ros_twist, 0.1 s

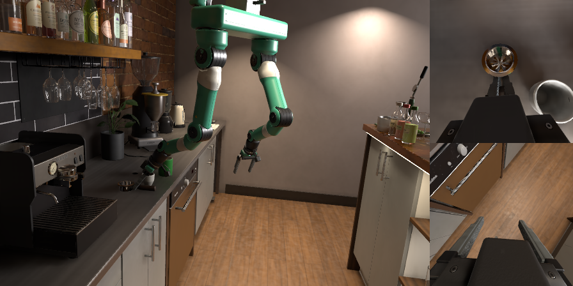R 109 -258 912, 38 -21 -90, -48 -88 0, 80. L 364 272 888, 48 33 -81, 57 -82 0, 11. Base. Camera -867 1257 1471, 60 -77 -22, -78 -62 5

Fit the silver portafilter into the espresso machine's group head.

right_twist: {linear: {x: 0.000, y: 0.000, z: 0.000}, angular: {x: 0.00, y: 0.00, z: 0.00}}
right_gripper: {position: 0.080}
left_twist: {linear: {x: -0.003, y: 0.000, z: 0.069}, angular: {x: 0.00, y: 0.00, z: 0.00}}
left_gripper: {position: 0.000}
cmd_vel: {linear: {x: 0.000, y: 0.000}, angular: {z: 0.00}}
